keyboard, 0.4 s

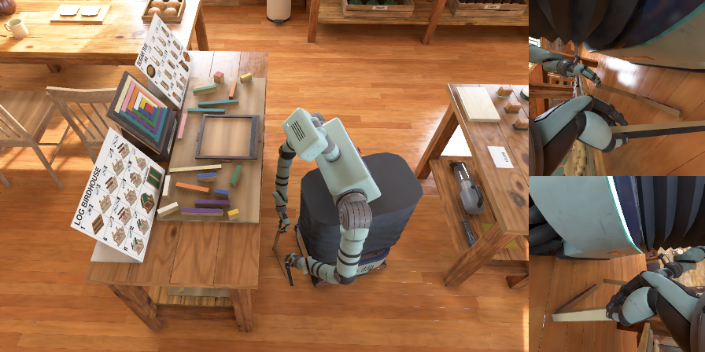R 82 1861 1004, -35 87 -35, 60 -7 -80, 0, tips 10 32 104, 17 36 102, 3 51 106. L 113 1839 785, -47 87 -12, 13 -7 -99, 7, tips 11 -29 104, 22 -47 104, 3 -51 105. Base. Camera 2048, -1 80 60, 100 1 0

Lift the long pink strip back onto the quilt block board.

R> f3 thumb 0 3 -3 index 0 -3 -1 middle 0 -1 -1 L> a4 f2 w12 i2 q8 j1 x7 thumb 1 0 0 middle 1 1 0
